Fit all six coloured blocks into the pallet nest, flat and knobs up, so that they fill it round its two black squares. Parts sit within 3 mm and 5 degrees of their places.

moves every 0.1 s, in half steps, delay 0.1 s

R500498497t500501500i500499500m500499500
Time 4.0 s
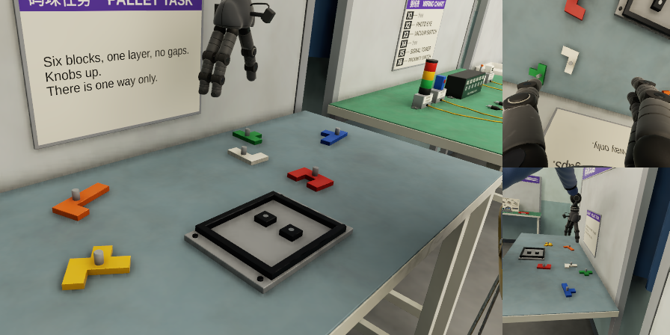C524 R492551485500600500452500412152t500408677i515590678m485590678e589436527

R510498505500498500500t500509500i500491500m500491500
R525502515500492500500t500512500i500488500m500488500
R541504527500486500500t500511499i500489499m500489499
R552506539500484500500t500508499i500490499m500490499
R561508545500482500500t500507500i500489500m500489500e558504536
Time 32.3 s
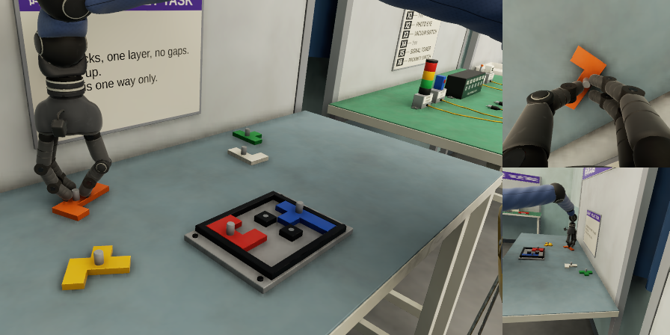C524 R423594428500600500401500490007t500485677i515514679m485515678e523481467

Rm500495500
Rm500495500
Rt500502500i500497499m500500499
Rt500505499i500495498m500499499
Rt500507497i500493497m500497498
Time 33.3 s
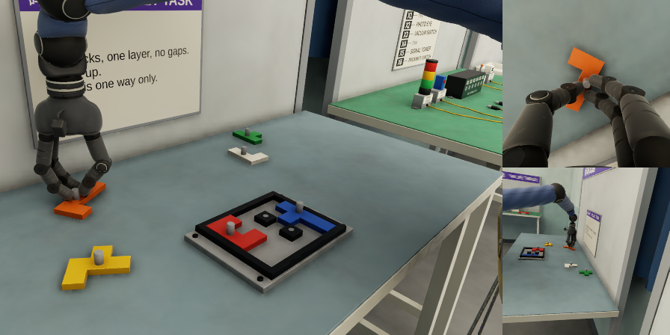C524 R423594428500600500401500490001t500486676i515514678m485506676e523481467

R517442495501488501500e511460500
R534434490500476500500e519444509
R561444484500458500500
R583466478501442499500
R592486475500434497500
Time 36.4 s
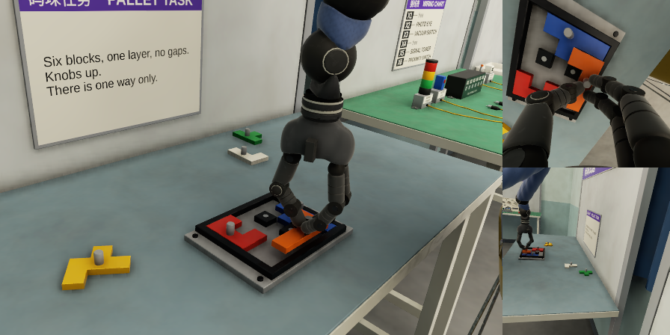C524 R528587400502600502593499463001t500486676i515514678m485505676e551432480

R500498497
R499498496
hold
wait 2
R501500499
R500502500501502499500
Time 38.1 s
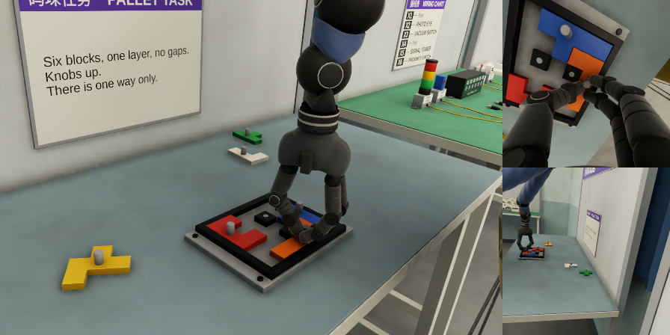C524 R528591400503600502592498462001t500486676i515514678m485505676e548435479

R501500499
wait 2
Rt500502499i500496499
R500498497t500499500i500499500
Rt500498500i500502500m500502500
R501494499t500497500i500503500m500503500
R501480499t500497500i500504500m500505500
R500464503t500492500i500507500m500513501e522476509
R495454524t500491501i500508500m500516502e537468528
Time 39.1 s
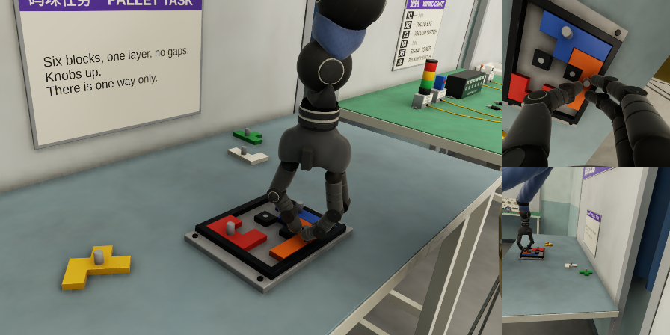C524 R528588400503600502592498462011t500481676i515518678m485511676e551433479

R489456553500498500500e549472553
R482472587m500508501e554486576
R477488611500496500500e553498587
R474496619t500499500e555504588
R474498619501498501500m500501500e555506583
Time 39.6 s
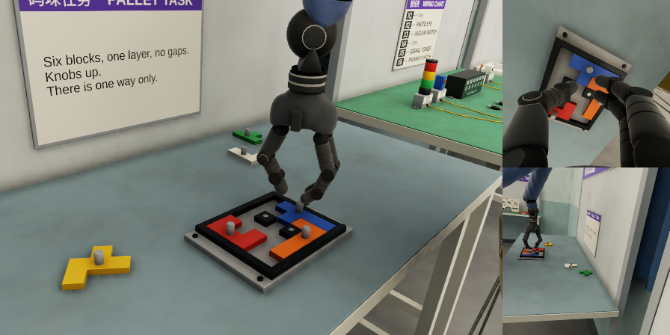C524 R524582421503600502593498464028t500474677i515524678m485524678e562429493

R477498617501496501500e555508574
R476498618501496501500e555508572
R476498618e553510566
R474498619501498501500e551510559
R476498618501496501500
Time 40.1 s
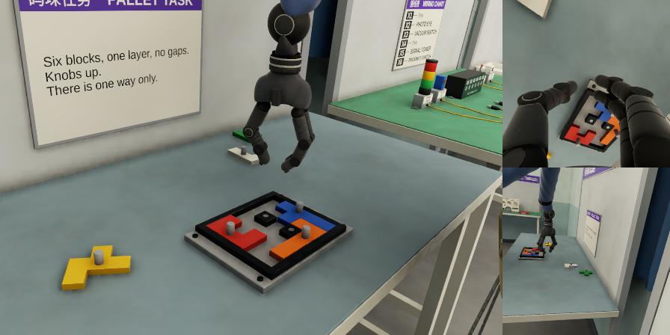C524 R518582454502600501594498466028t500474677i515525678m485525678e578431514

R476498615501496501500e549548580
R474496616501496501500e548592608
R475498621e548606608
R475498621501498501500e545594587
R476498618e540560558
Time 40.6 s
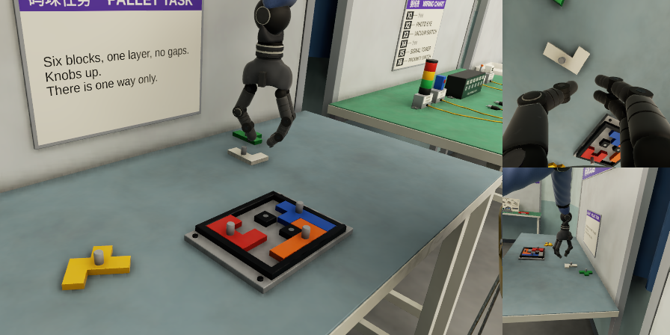C524 R510582490501600499595499470028t500473677i515525678m485525678e595451541

R476498615504496502500e533528532
R474496614e525516521
R476498609501498501500e522522521
R478502600501498501500e519544529
R484516577e507550526
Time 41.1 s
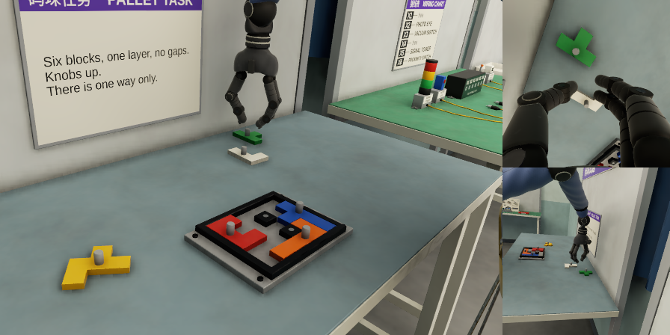C524 R505582520500600499596499472029t500473677i515525678m485525678e603458549

R489526553
R492526527
R495520507
R499512499501498501500
hold
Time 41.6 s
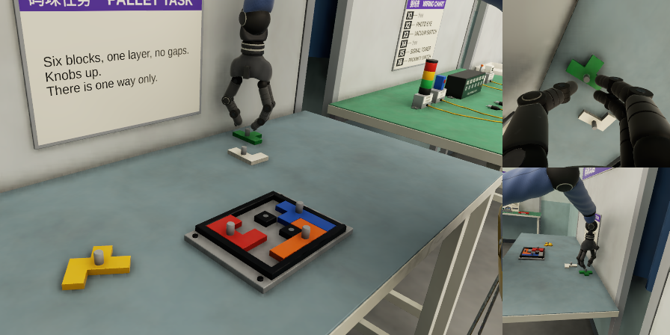C524 R503589528500600500596500473029t500473677i515525678m485525678e603464551

hold
hold
R502496496
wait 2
R502494496
hold
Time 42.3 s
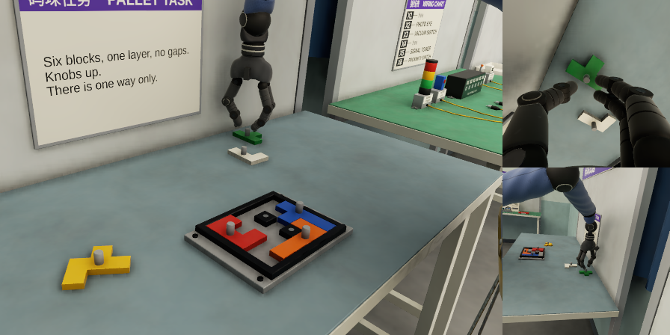C524 R503589528500600500596500473029t500473677i515525678m485525678e603464551

hold
hold
R501508499t500506500i500494500m500495500
R501518499501502499500
R501524499t500506500i500494500m500495500
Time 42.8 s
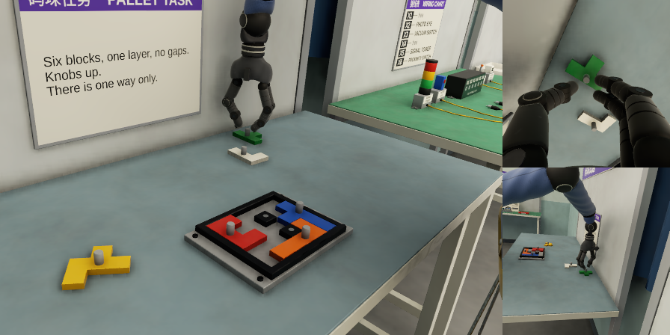C524 R503591528500600500596500473021t500478677i515521679m485522678e602465551

R501520499501500501500t500506500i500494500m500495500
R501514499t500506500i500494500m500495500
R503506497t500506500i500494500m500495500
Rt500506500i500494500m500495500
R500498497t500500499i500499499m500495500
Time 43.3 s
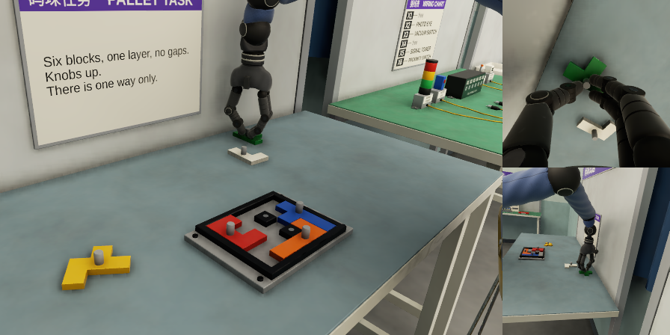C524 R503594528500600500596500473008t500484677i515514679m485515678e602467552

Rt500500499m500495500
Rm500495500
Rm500495500
Rt500503499i500497499m500499499
Rt500506498i500495498m500498498
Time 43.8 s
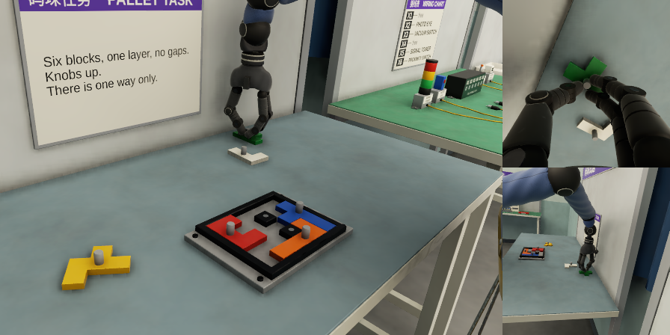C524 R503595528500600500596500473005t500484677i515515678m485508678e602467552

Rt500508497i500493498m500497498
hold
Ri500492497
hold
hold
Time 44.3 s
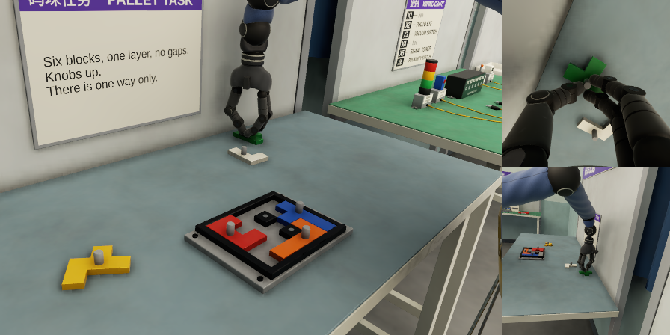C524 R503595528500600500596500473001t500486676i515514678m485505676e602467552

hold
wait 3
R501478499
R502458496500502500500e506478495
R502438476500510500500
R503428451500522500500
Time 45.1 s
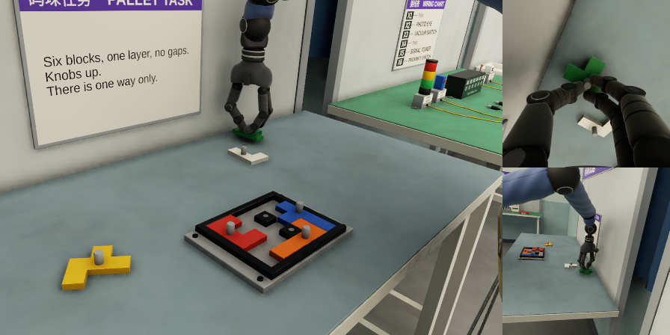C524 R503589528500600500596500471001t500487676i515514678m485505676e603463551

R507444420499538499500
R510468393497550497500
R510490382497556497500e465504486
R510496379497558497500e460504483
R512498377497558497500e457510483
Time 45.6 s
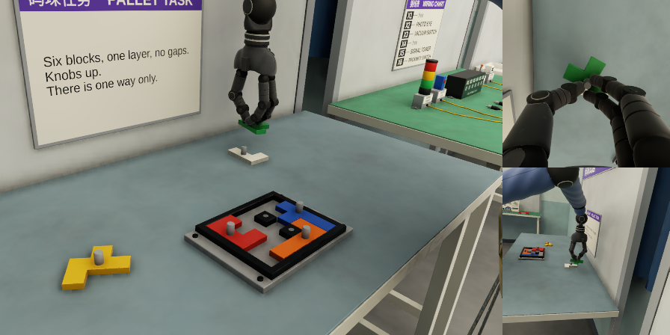C524 R505580507500600499580500440001t500487676i515514678m485505676e600461548

R512498377497558497500e455512481
R512498380497558497500e451510477
R510498379497558497500e447512475
R512498377497558497500e444514472
R512498377497558497500e442512467
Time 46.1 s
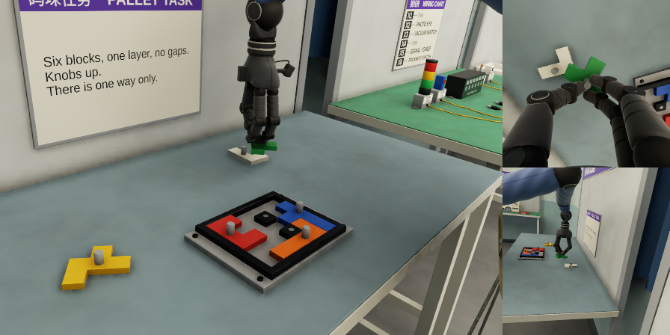C524 R507580475501600498537498407001t500487676i515514678m485505676e586461542

R510498379497558497500e441510462
R510498379496556496500e438510457
R510498384496554496500
R510500396497550497500
R508512417499538499500
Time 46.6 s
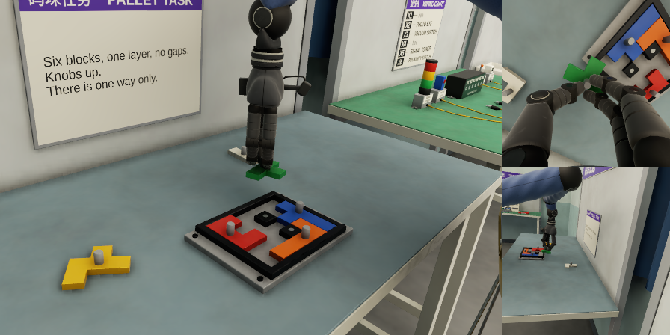C524 R510580443502600496485496401001t500487676i515514678m485505676e569463530

R507524437499526499500
R504528463499514499500
R503524486e490520501
R502512496e500510506
Re504506507
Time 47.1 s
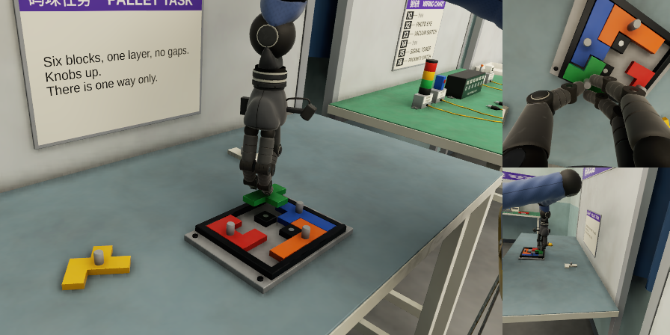C524 R511586429502600495464497407001t500487676i515514678m485505676e559468523

hold
R500498497
hold
hold
R501498499
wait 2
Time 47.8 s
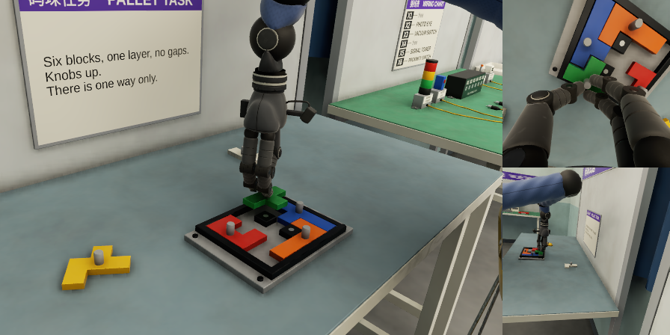C524 R511586429502600495464496407001t500487676i515514678m485505676e559469523

R500498497
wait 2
R502500496
R502504493504496502500
R502506493507496502500
R500506494
R500506497
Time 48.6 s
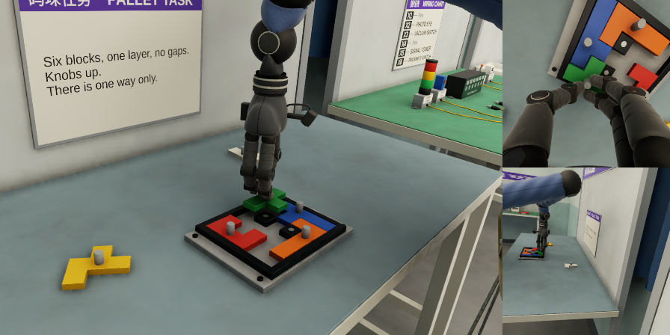C524 R511588429502600497466498406001t500487676i515514678m485505676e557468521

R501508499
R501510499
R500510497
R500508497
R500508497
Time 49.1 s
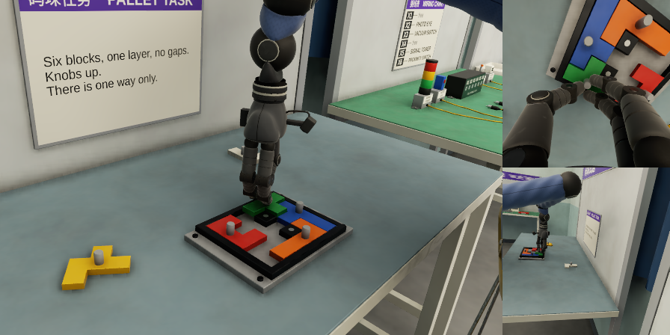C524 R510591429502600498466499406001t500487676i515514678m485505676e556471521

R501506499
R501502499
R500498497i500491497
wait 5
Rt500503499i500494498
R501500499t500501500i500499500
Rt500499500i500501500m500501500
Rt500497500i500503500m500503500
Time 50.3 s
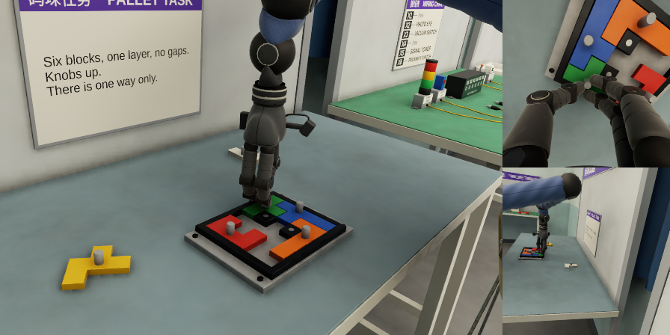C524 R511592429502600498466499406001t500487676i515515678m485505676e556471521

Rt500496500i500504500m500505500
Rt500493501i500506500m500510501
Rt500486501i500512500m500515502
Rt500485501i500512500m500514502
Rt500485501i500505500
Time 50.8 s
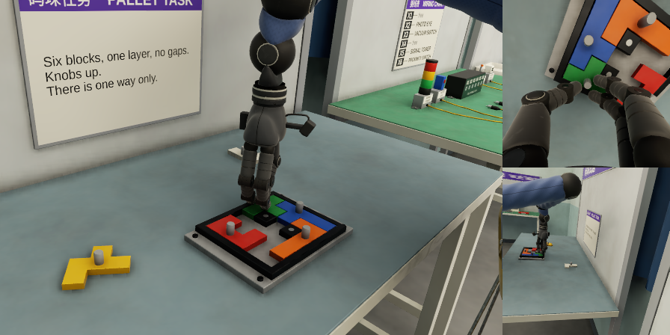C524 R511592429502600498466499406020t500478676i515524678m485518677e556471521

Rt500490501i500499500m500505500
Rt500494501i500498500
R500498497t500501500m500500499
R501490499t500505499i500498499m500497499e506494503
R503474497t500509498i500496498m500495499e513460493
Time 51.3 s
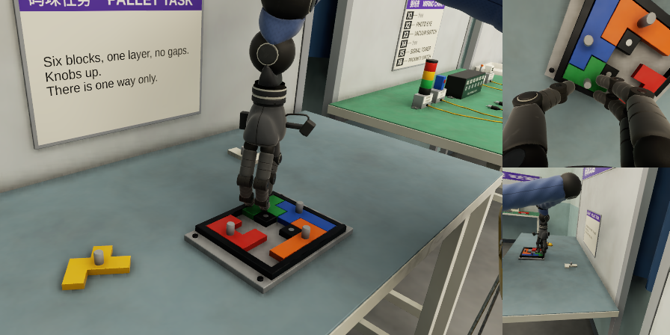C524 R510591429502600498466499406034t500469676i515526678m485524677e556471521

R500460508500496500500i500496498m500495499e524438494
R494452535500486500500t500499501i500500501m500503501e540446514
R487458569500474500500t500497501m500503501
R483476600500464500500t500498502m500505502
R480492617500458500500i500501500m500502501e563496556
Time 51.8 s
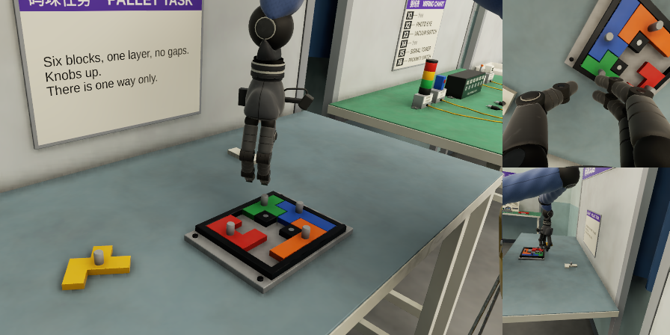C524 R508582443502600498483499401028t500473676i515525678m485523678e568459526

R478498621501456501500e562498552
R477496619503456503500e559498546
R478496618503456503500e556498540
R480498617503458503500e551496535
R483498611503460503500
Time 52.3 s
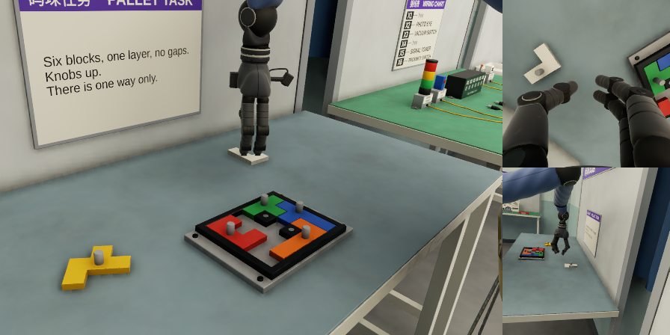C524 R503582473501600498520498402028t500474677i515525678m485524678e581458536

R483502597504464502500
R487514577503472500500e519526523
R491522552503480500500e509534522
R496526525e501526513
R498518507503496503500
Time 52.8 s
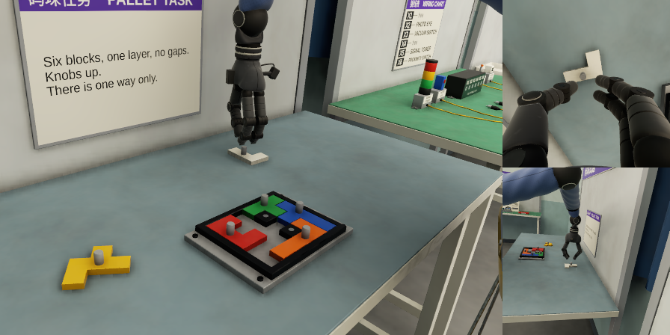C524 R500586494501600499545499411028t500474677i515525678m485524678e589461543

R501510499
hold
hold
R500496497
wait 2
R502496496
R500496494
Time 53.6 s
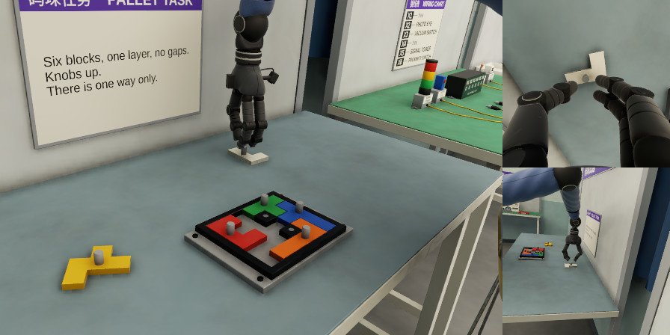C524 R500588495500600500546500411028t500474677i515525678m485524678e589463544

hold
R500496497
hold
R501498499t500503500i500498500m500497500
R501508499t500505500i500496500m500494500
R501518501t500505500i500496500
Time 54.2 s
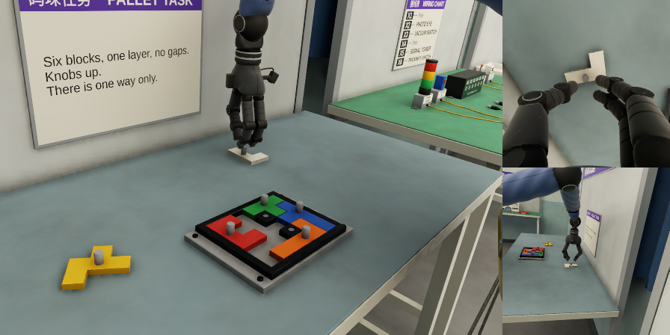C524 R500588495500600500546500411026t500475677i515524678m485523678e589463544

R501524501501500499500t500505500i500496500m500494500
R500524500t500505500i500496500m500494500
R500518497500500500500t500505500i500496500m500494500
R502510496t500505500i500496500m500494500
Rt500505500i500496500m500494500
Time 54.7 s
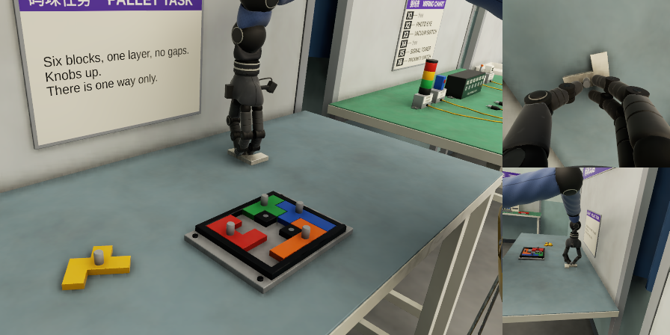C524 R500594495501600500546500411010t500483677i515518678m485514679e587467544

Rt500505500i500496500m500494500
Rt500501500i500495500
Rt500502499i500498499m500498499
Rt500505497i500496498m500498498
Rt500509496i500495497m500496497
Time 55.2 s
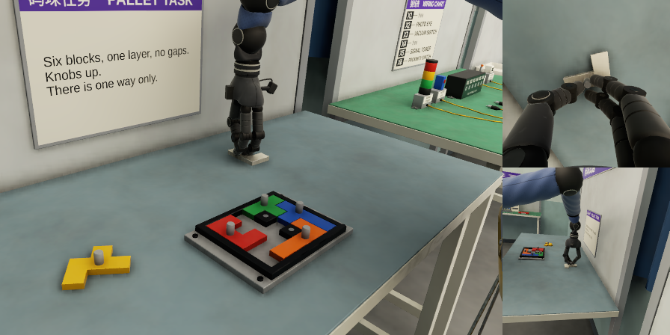C524 R500594495500600500546500411003t500486677i515516678m485507678e587467544

Rt500508497
Ri500493498m500497499
Rt500505498
hold
hold
R501480499
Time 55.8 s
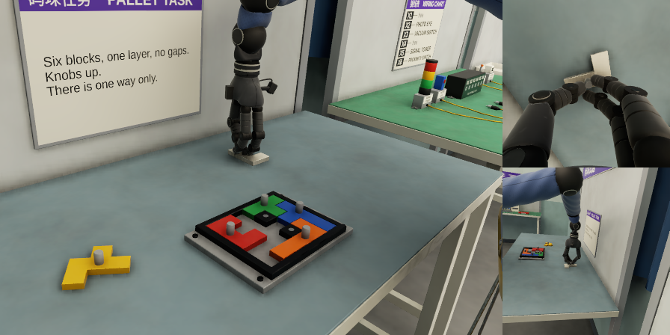C524 R500594495500600500546500411000t500489676i515516678m485504676e587467544

R502460496500502500500
R504440478500510500500e506470492
R508432452500520500500e501466486
R510446420499536501500e487480482
R516472393497550500500e471498480
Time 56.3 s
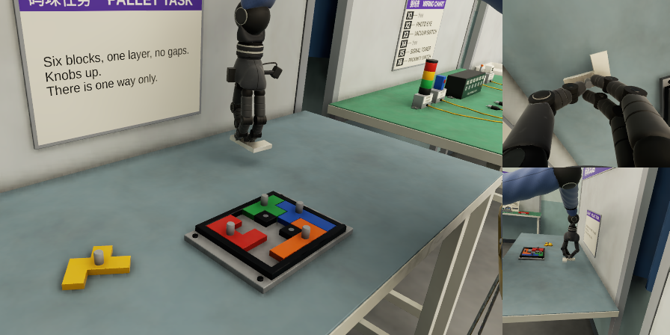C524 R501581486500600499531500405000t500489676i515517678m485504676e588460542

R517488383497554500500e458508476
R516496382496556498500i500491497e454512474
R517498380496556498500e450514473
R520498380496556498500e448512467
R519498382496556498500e446514465
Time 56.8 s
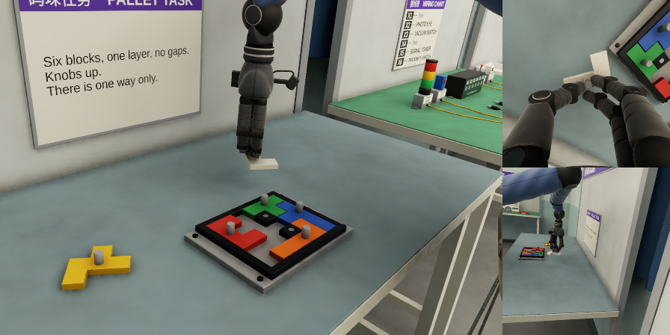C524 R505580458499600498485498401000t500488676i515516678m485504676e578461535

R519498382494556500500e446516462
R517498380494556500500e445516458
R517498380496556498500e441514451
R519498382494556497500e440516447
R517498383494554497500e441516445
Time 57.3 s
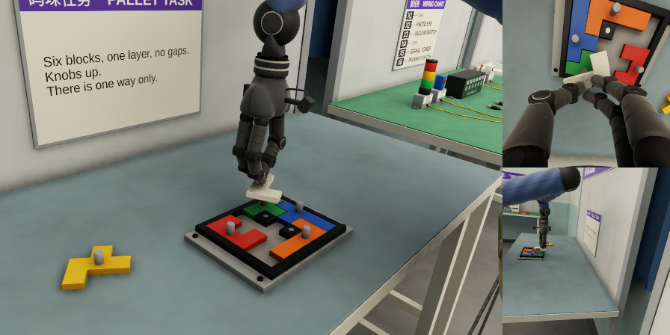C524 R509580424498600496434495425000t500488676i515516678m485504676e558463519

R517498389494552497500e444516443
R517502400496548498500e450518446
R515512418496536498500e458522457
R509524440496524498500e466528469
R506528468497512500500
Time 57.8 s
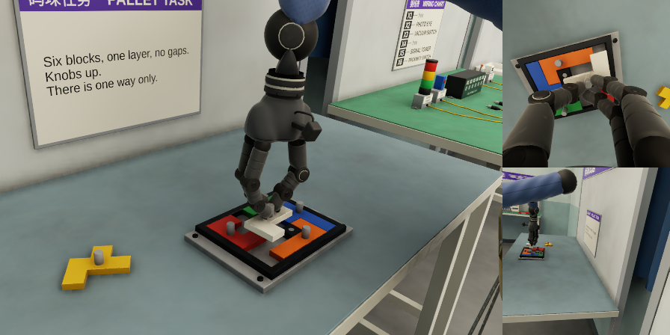C524 R513582401498600494412495453000t500488676i515516678m485504676e546466506

R503526486
hold
R501502499
R501498499
hold
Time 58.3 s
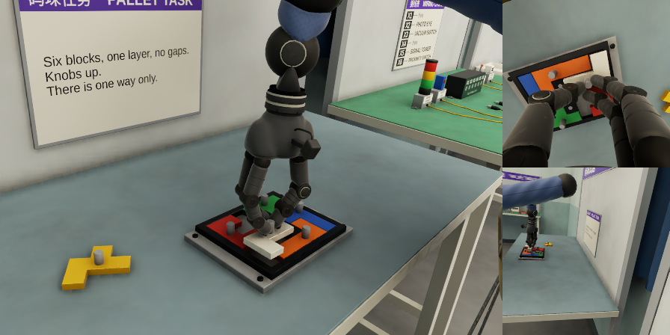C524 R513587398497600493410495456000t500488676i515516678m485504676e543470503

hold
hold
hold
R501500499
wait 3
R500500497503500500500
R500504494507496502500
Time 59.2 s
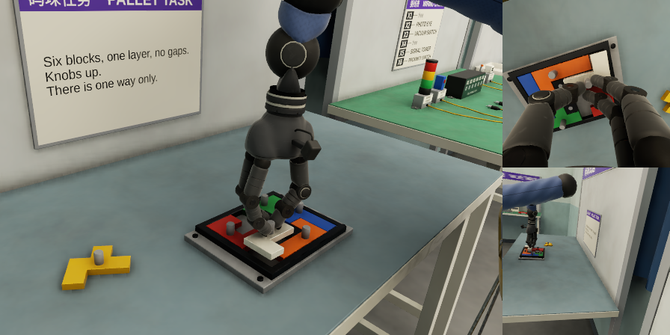C524 R513587399497600494410495456000t500488676i515516678m485504676e542470503

R500508494506494503500
R500510494504496502500
R501510499
R501508499
R500508497
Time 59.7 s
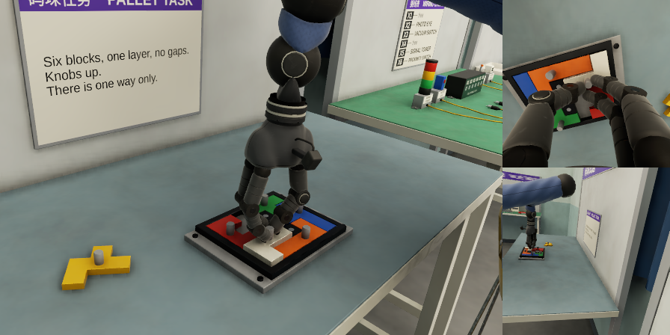C524 R513590398496600497412495454000t500488676i515516678m485504676e541470500

R502510496
R502508496t500505499i500490496
hold
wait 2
Rt500503499i500493497
R500498497t500501499i500498499
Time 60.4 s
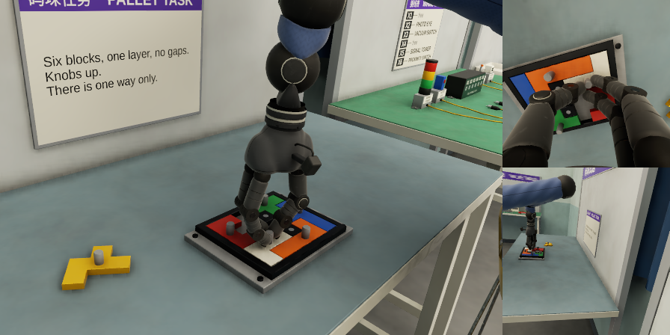C524 R513591398497600497412496453000t500488677i515517678m485504676e540472500

Rt500499500i500501500m500501500
R500494497t500498500i500502500m500503500
R501478499t500497500i500503500m500504500
R497462497t500496500i500504500m500505500
R471454489500498500500t500487500i500511500m500516502e506470492
R438458481501494499500i500508500m500516502e495470472
R406472472501492499500t500492500i500503500m500514502e481484453
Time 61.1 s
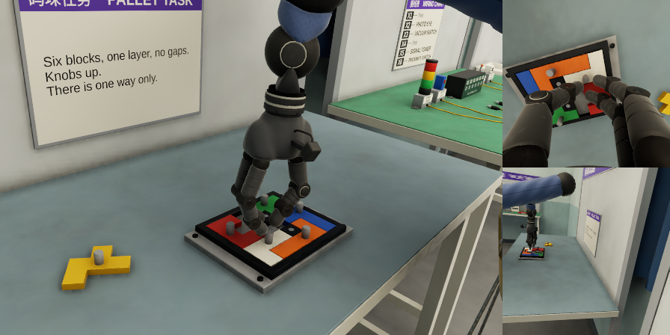C524 R510585398496600497412495453012t500482677i515522678m485511676e541467499

R387490466503490500500
R377496464503488500500
R377500464503488500500e469484414
R377498467503488500500e476466403
R378496465501488501500e474480401
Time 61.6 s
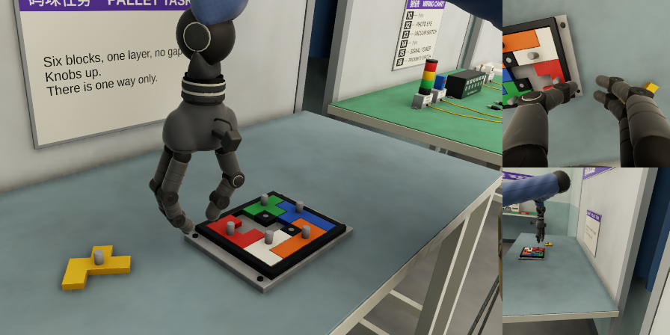C524 R481582390499600498417498445028t500474677i515525678m485524678e533464481

R385498467501490501500
R395504472501490501500
R416514477503492503500
R440526482501494504500
R468530489
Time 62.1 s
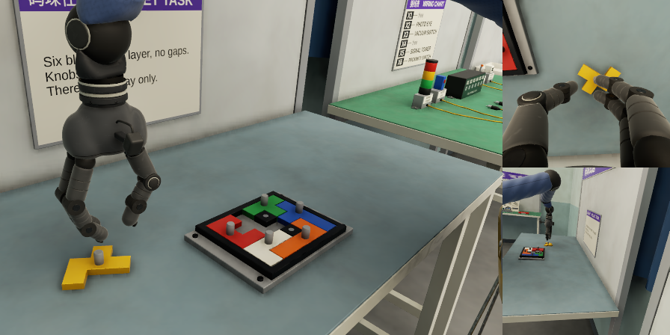C524 R452583383501600499422500437028t500474677i515525678m485524678e526464457

R487524495
R499514499
R501504501
R503498500500500500500
hold
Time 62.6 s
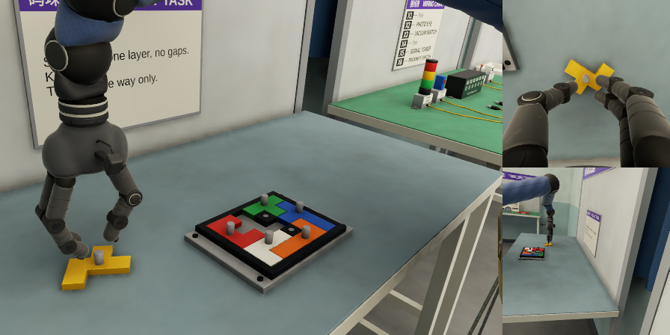C524 R447588381500600500423499436028t500474677i515525678m485524678e524468454

hold
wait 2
R501498501
R503498503
hold
hold
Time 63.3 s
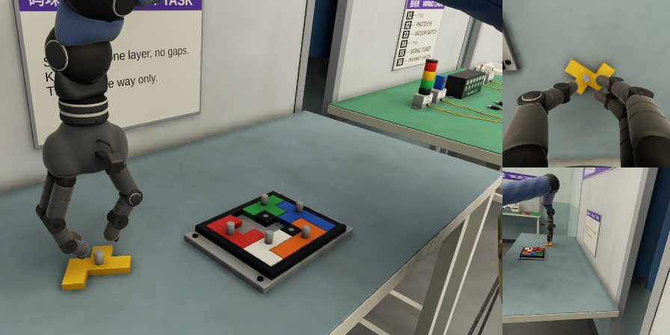C524 R447588382500600500423500436028t500474677i515525678m485524678e524468454

hold
R502508496t500505500i500494500m500495500e496504490
R502518496
R502522496t500505500i500494500m500495500
R501520499t500505500i500494500m500495500
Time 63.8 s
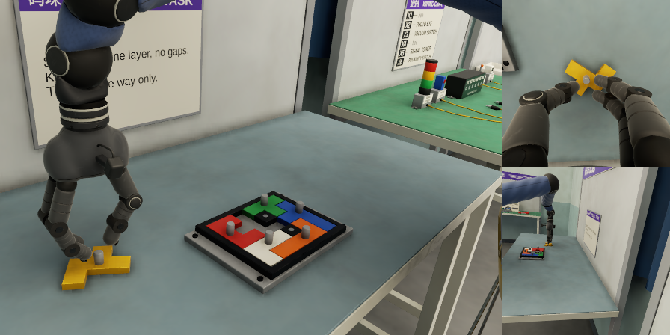C524 R447591381500600500423500436020t500478677i515521678m485520678e523470453

R503514500t500505500i500494500m500495500
R503506500t500505500i500494500m500495500
Rt500505500i500494500m500495500
R501498499t500505500i500494500m500495500
Rt500500499i500499499m500494500
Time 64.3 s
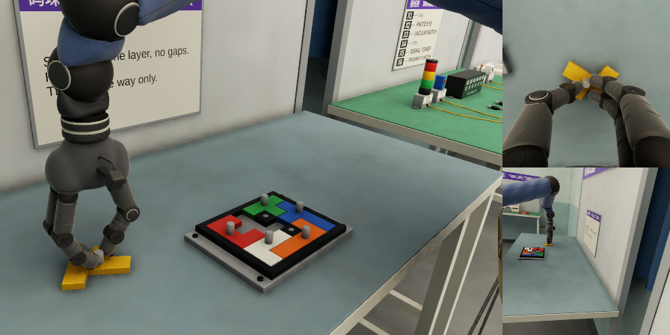C524 R447594381500600500423500436008t500484677i515514679m485514678e523471453

Rm500494500
Rt500504498i500495498m500499499
Rt500507498i500493498m500499498
Rt500510498i500491498m500498498
Rt500510497i500491497m500497498
